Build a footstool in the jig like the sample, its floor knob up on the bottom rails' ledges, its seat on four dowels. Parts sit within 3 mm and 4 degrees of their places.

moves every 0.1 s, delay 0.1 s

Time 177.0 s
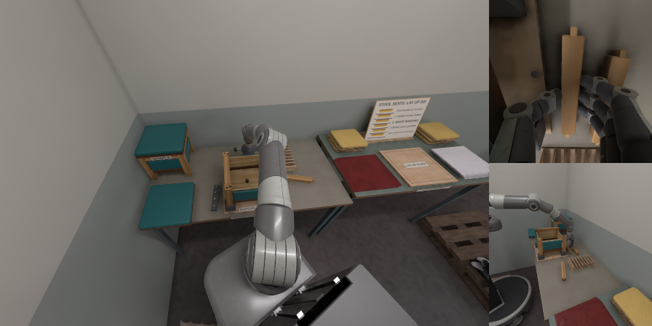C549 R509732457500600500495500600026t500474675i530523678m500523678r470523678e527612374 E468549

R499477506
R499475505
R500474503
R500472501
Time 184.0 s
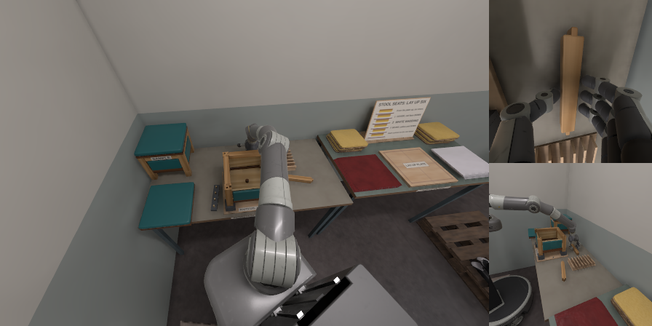C549 R514733475499597524495476597030t500472676i530525678m500525678r470525679e529617374 E468549

Rt500522491i500489496m500489496r500488495
Rt500528488i500484495m500484495r500484494
Rr500484495
Rt500527489
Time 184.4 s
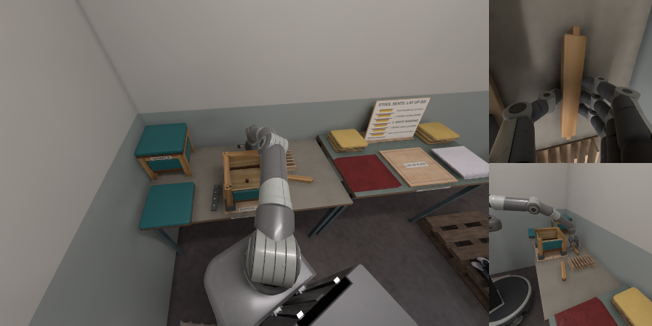C549 R514734475499597524495476597027t500474675i530524677m500524677r470524677e529617374 E468549

hold
hold
R500489500
R500475500
R501458500
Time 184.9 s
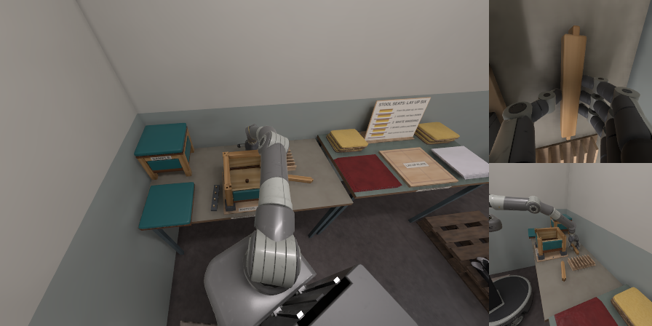C549 R514729475499597524495476597027t500474675i530524677m500524677r470524677e530613374 E468549

R501447499
R500440500
R500440499500501501500
R501440496500504501500
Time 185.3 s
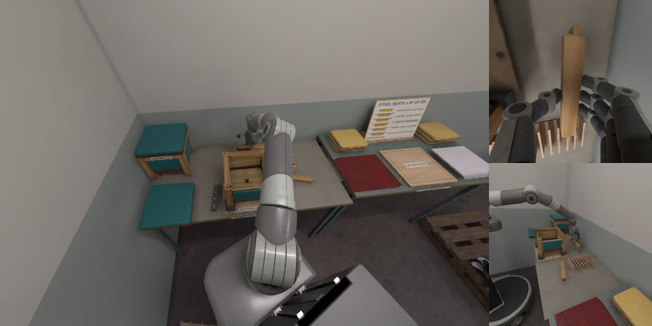C549 R514702474499597525497475597027t500474675i530524677m500524677r470524677e532594370 E469549

R504440492499509500500e502459486
R507443484499517500500
R511448475499524500500
R513455464499530500500
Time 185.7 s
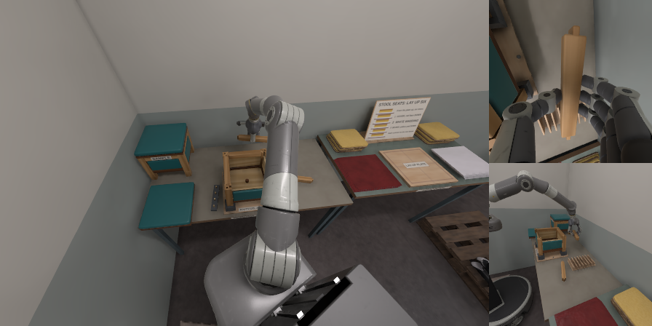C549 R517681468505597525519475595027t500474675i530524677m500524677r470524677e531573362 E468549

R515463456499535500500
R516473450499536500500
R516479447499536500500
R516483445498535500500e491467470
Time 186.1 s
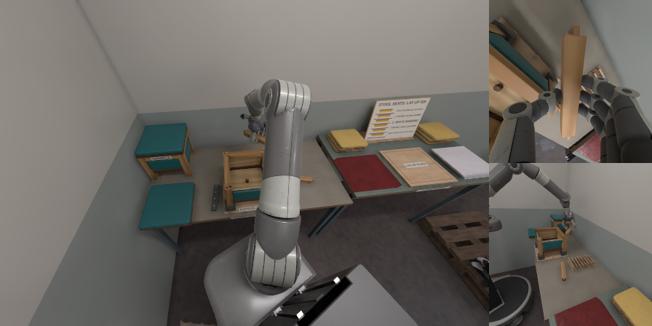C549 R524668447516597519565475572027t500474675i530524677m500524677r470524677e526553348 E468549

R514486444498533500500e493471470
R514489443498531500500e492474470
R513493443499530500500e492477471
R512504446499528500500e494483477
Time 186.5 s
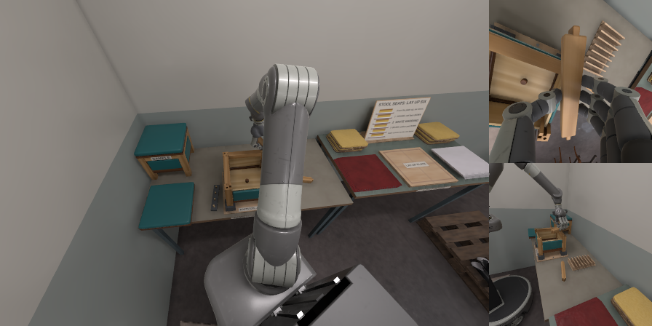C549 R531663422522597510591476534027t500474675i530524677m500524677r470524677e523540334 E468549

R510515452498523500500e496490486
R506522469498515500500e498499498
R503523486499507500500
R501515495
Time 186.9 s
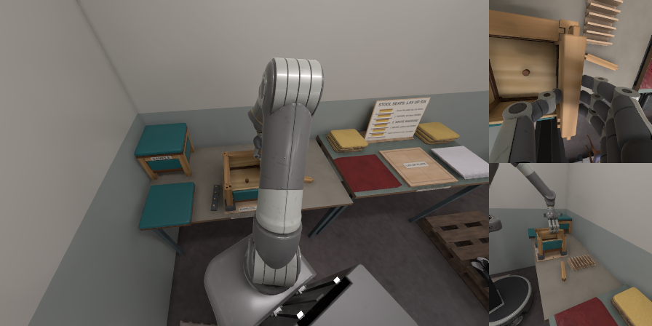C549 R534671408523597503597477511027t500474675i530524677m500524677r470524677e522538331 E468549

hold
hold
hold
R500502502501500501500
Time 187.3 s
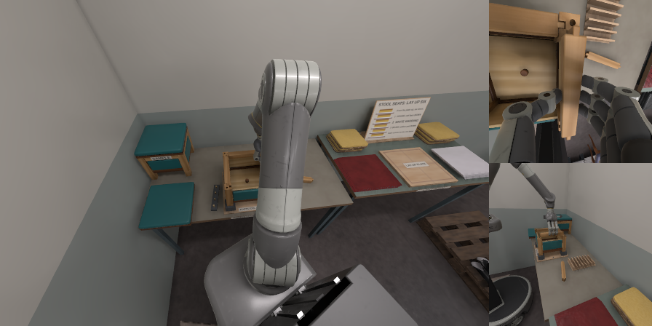C549 R534672407523597503597477511027t500474675i530524677m500524677r470524677e522539332 E468549

R500505502503500502500
R500506500
R500506499
R501505499
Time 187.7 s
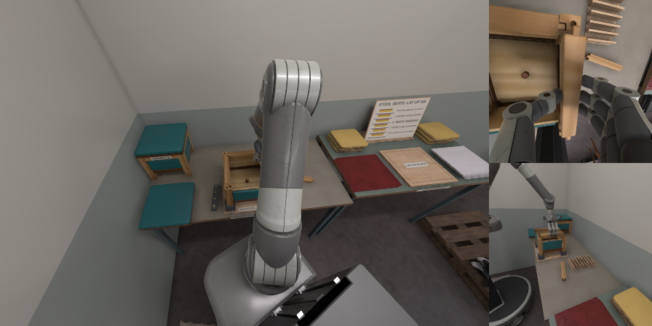C549 R534675408522597505597478511027t500474675i530524677m500524677r470524677e523539333 E468549

R501503497
R500503498499500500500
R500506500498500500500
R500512502497500499500
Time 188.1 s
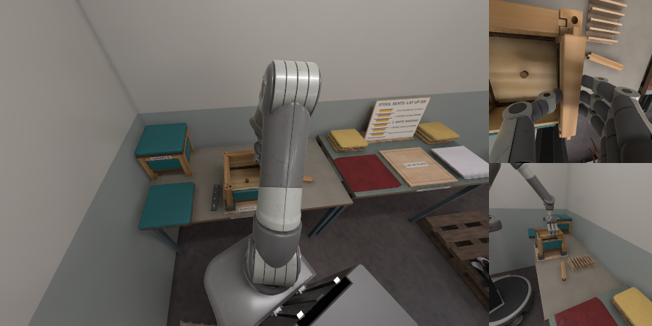C549 R534677407522598504597478511027t500474675i530524677m500524677r470524677e523540334 E468549

R500517502
R499515501
R499510500
R500505500
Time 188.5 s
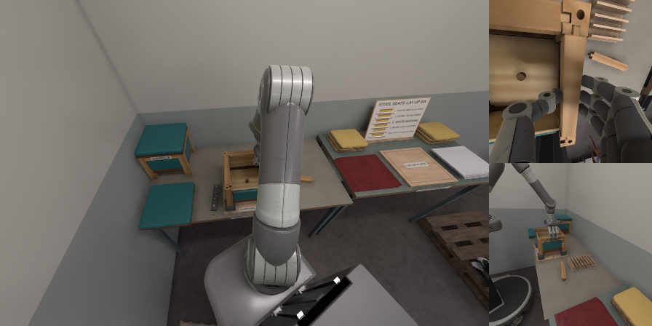C549 R534683408522597502597477512027t500474675i530524677m500524677r470524678e522544339 E468549

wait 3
Rt500514495i500493498m500493498r500492498
R500499500t500501500i500499500m500499500r500499500
Rt500499500i500501500m500501500r500501500
R500499500t500498500i500503500m500503500r500503500
Rt500497500i500504500m500504500r500504500
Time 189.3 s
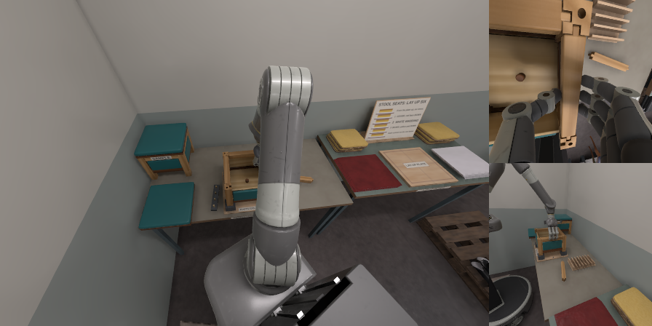C549 R534684408522597502597477512030t500472675i530525677m500525677r470525678e522544339 E468549

R500498500t500492500i500509500m500509500r500510500
R500492500t500484500i500515500m500515500r500516500
R500484500t500486500
R503475500500498501500i500509500m500509500
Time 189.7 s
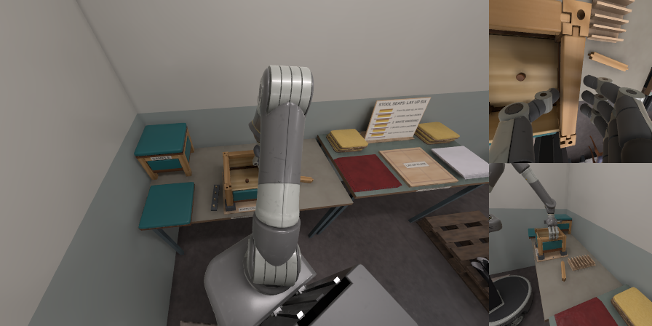C549 R534681407522597502597477512051t500462676i530536677m500536678r470537678e522542337 E468549

R509470501499494501500
R525478506499484503500
R541492511499474505500e536499493
R551506513498468505500e545508502
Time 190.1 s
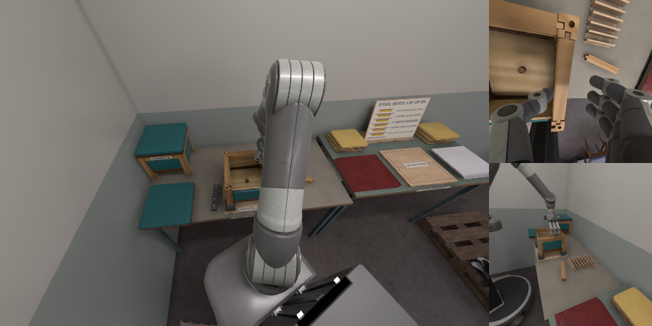C549 R542671410519598505594481529063t500456675i530542677m500542677r470542678e531539331 E469549

R553517513497467505500
R551523514497467505500
R551526514496467505500
R550529513496468504500
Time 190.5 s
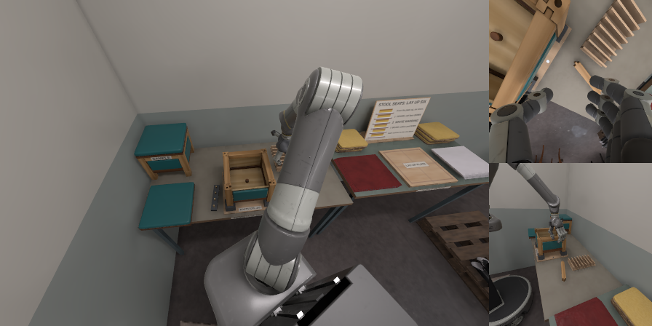C549 R566680416507600506564491576063t500456675i530542677m500542678r470542678e552549336 E469549

R548534513497470503500
R541540511497473502500
R535545509497477501500e534547516
R527549508498482501500
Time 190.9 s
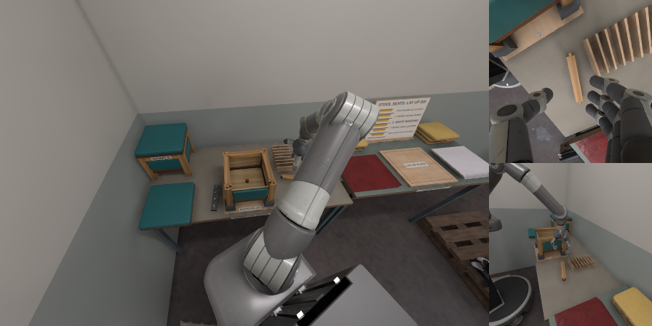C549 R583695420501600502532498595063t500456675i530542677m500542678r470542678e569568343 E468549

R519551505499488500500
R510545503500493499500
R503533502500497499500
R501518501
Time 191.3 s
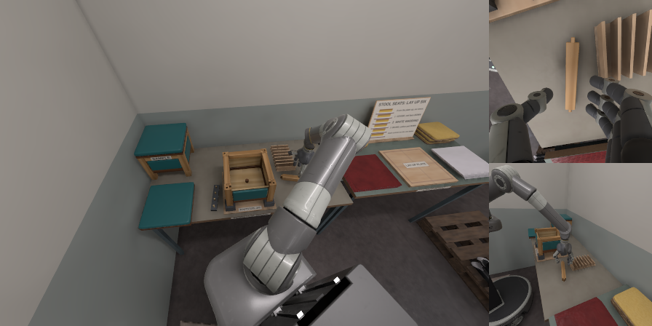C549 R591715422499600500516501599063t500456675i530542677m500542678r470542678e574584349 E468549

R500506500501499499500
hold
hold
R499511500t500501500i500499500m500499500r500498500
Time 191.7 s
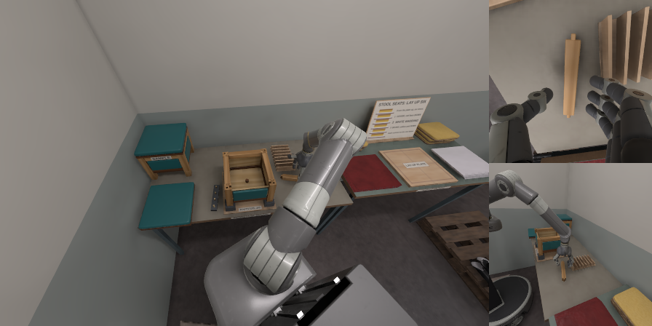C549 R591718423500600500515500599063t500456675i530542677m500542678r470542678e574585349 E468549

R500523501t500510500i500491500m500490500r500490500
R500528501t500512500i500489500m500489500r500488500
R500525500t500511500i500489500m500489500r500488500
R500520499t500511500i500489500m500489500r500488500
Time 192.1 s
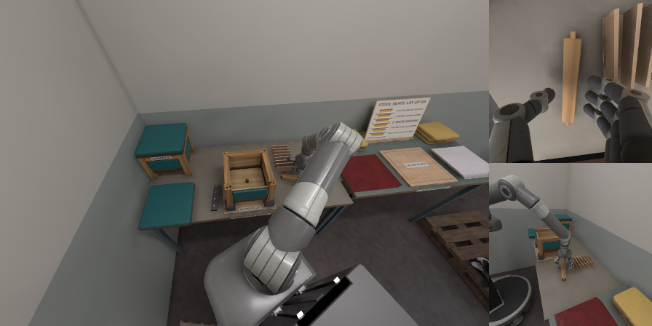C549 R591728423500600500515500599047t500463676i530534678m500534678r470534678e575593352 E468549

R500513500t500511500i500489500m500489500r500489500
R499507500t500510500i500491500m500495500r500495500
Rt500504500i500496500m500496500r500499500
Rt500504499i500499500m500498500r500497499
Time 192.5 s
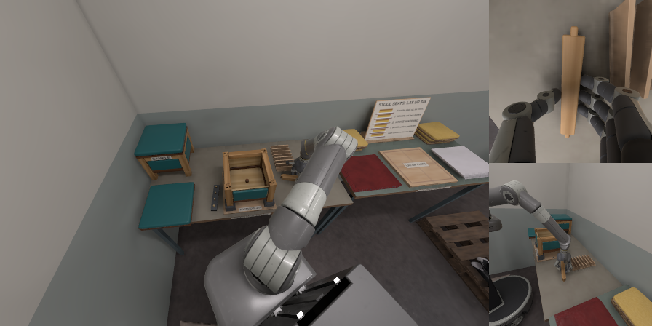C549 R591733423500600500516500599029t500472676i530524678m500525678r470524678e575595353 E468549

Rt500515494i500493498m500492498r500490497
Rt500525490i500488496m500487496r500485495
Rt500526489i500487495m500487495
Ri500487495m500486495r500485495
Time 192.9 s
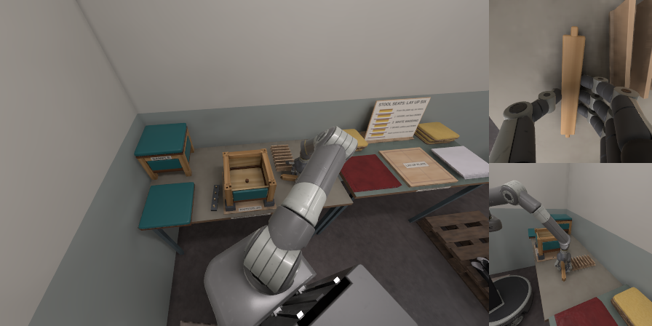C549 R591733423500600500515500599026t500474675i530524678m500524678r470523678e575595353 E468549

Rt500524491i500487496
Rm500487496
hold
R500498500t500523491r500486496
R500487500
R500473500e502482492
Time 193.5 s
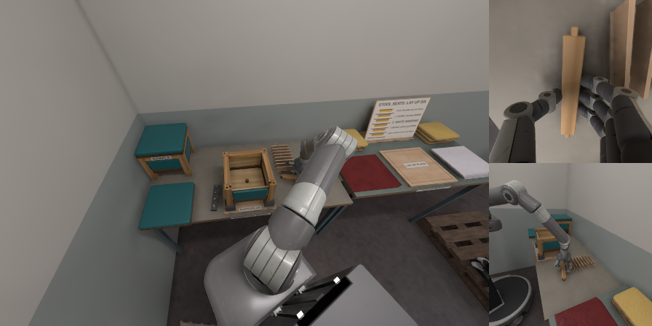C549 R590731422500600500515500599026t500474675i530524678m500524678r470523678e575594352 E468549

R500456500i500488496
R501444499
R500437500
R497437499
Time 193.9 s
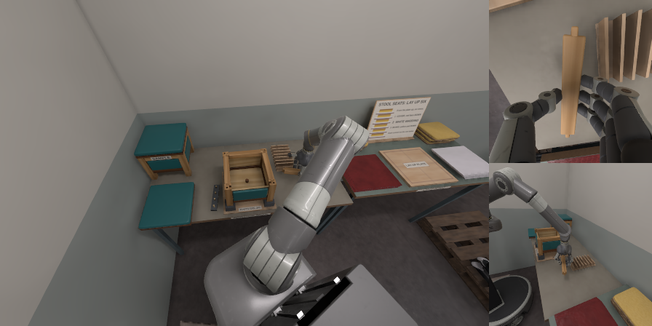C549 R591708423501600501515499599026t500474675i530524678m500524678r470523678e573578346 E468549

R491438497499499501500
R482440494e488463481
R470446491499498500500e484462480
R461454486499496500500t500522491m500488496
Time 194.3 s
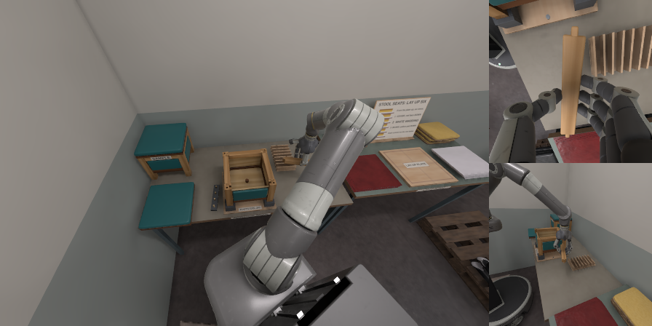C549 R583683420500600501513499599026t500474675i530524678m500524678r470523678e567561338 E468549

R452464482499495501500
R448471478499495501500
R447478475499495500500
R445483472499495500500
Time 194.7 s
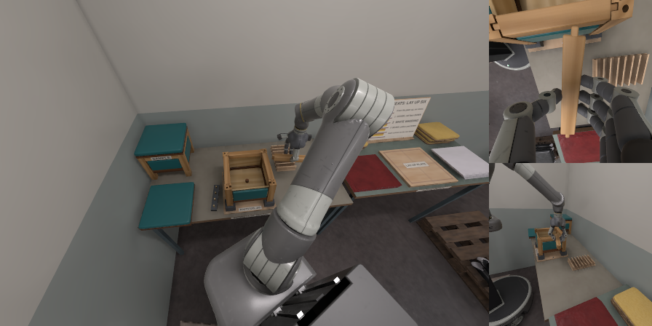C549 R561669411501600501506499600026t500474675i530524678m500524678r470523678e556545329 E468549

R445486469499494501500e477476478
R446488468499495501500e478478477
R449489466499495500500e476479477
R448489465499495500500
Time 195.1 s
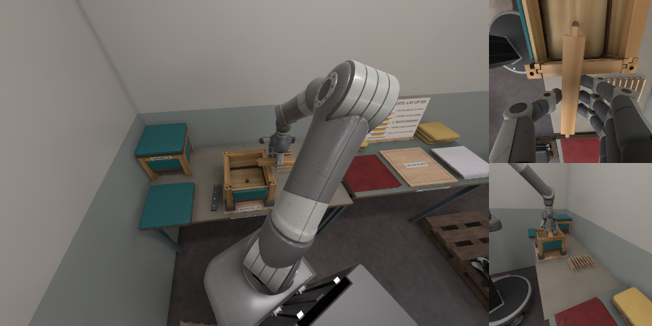C549 R535664395501600501496499600026t500474675i530524678m500524678r470523678e545535318 E468549

R449490463499496501500
R450494462499496501500
R454505463499496501500
R459516467499496501500
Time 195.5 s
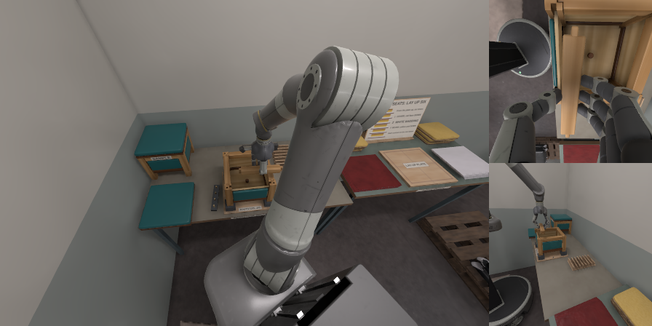C549 R514664379501600500490500600026t500474675i530524678m500524678r470523678e533528309 E468549

R474523479
R488524490500499501500
R497515497e507506511
hold
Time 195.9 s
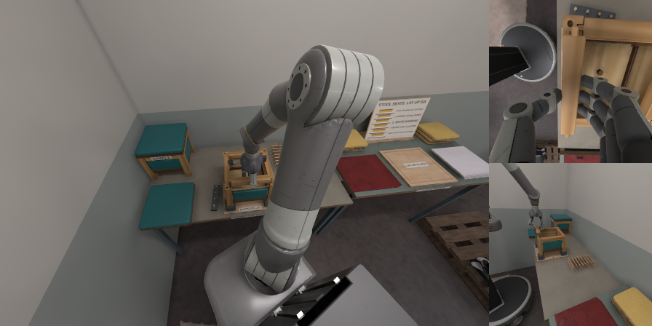C549 R508672375500600500488500599026t500474675i530524678m500524678r470523678e532530312 E468549

R500499500
hold
hold
R500503500501499502500
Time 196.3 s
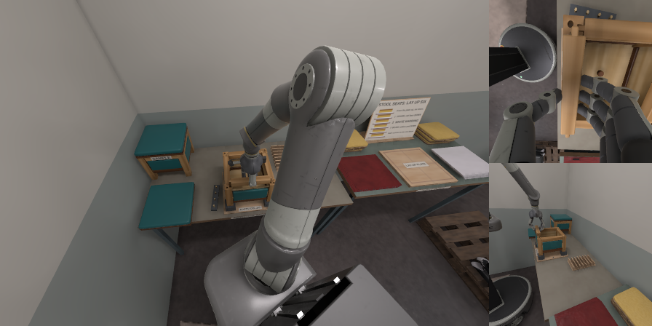C549 R509672375500600500488500599026t500474675i530524678m500524678r470523678e533530312 E468549

R499505500502499503500
R499506500
R500507500500500501500
R502506500500500501500
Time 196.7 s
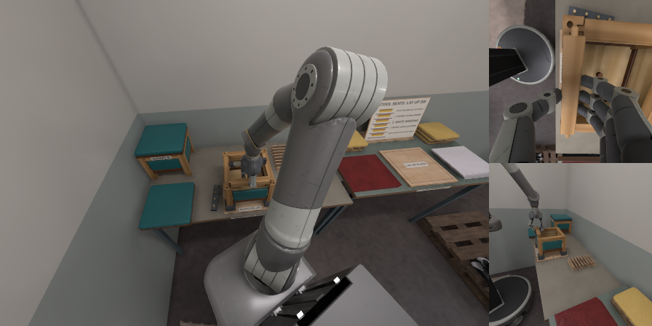C549 R508674375497600502488498599026t500474675i530524678m500524678r470523678e534530314 E468549

R503503500
R502503500501500499500
R500506500501500497500
R498512500500500497500
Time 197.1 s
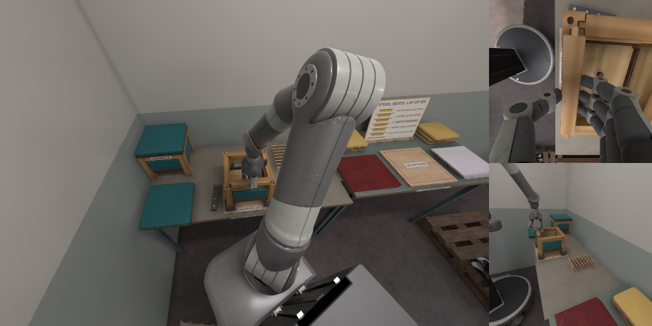C549 R509677375499600503488497599026t500474675i530524678m500524678r470523678e534531315 E468549

R498516500
R499515500
R499511500
R499505500
